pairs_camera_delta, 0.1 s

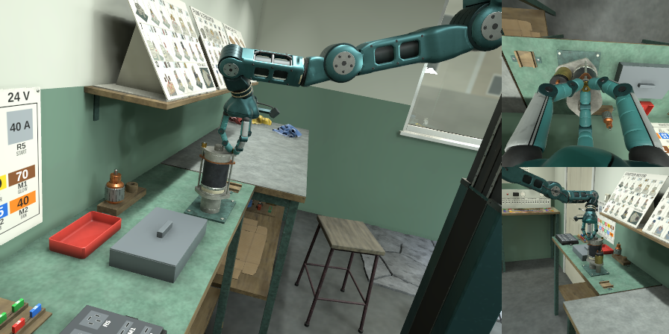R -45 -54 947, -18 93 31, -59 15 -79, 10, tips 0 -12 153, 12 7 152, -11 6 153. Base. Camera 462, 18 -94 -31

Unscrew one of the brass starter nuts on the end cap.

position x=+0 y=+0 z=+0 grip=-10 thumb thumb_x=+0 thumb_y=+17 thumb_z=-9 index index_x=-21 index_y=-12 index_z=-13 middle middle_x=+21 middle_y=-12 middle_z=-14 | base forward=+0 left=+0 turn_left=+0.0
